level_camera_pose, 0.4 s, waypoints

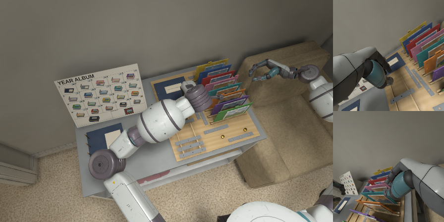R 471 886 649, -86 42 -28, -30 1 95, 17, tips 22 39 153, 30 75 155, 6 77 154. L 109 872 493, 0 100 1, 26 1 -96, 17, tips 22 -39 153, 30 -75 155, 6 -77 154. Base. Camera 1080, 0 90 44, 100 0 0
R618722412414542472470501595017t500500500i500500500m500500500 L527718373500600501526501404017t500500500i500500500m500500500 B500500500

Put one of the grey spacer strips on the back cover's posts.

R613726417411536472470500595011t499501500m500497500 L523731369500600501527501404011t499500500i501501500m500503500
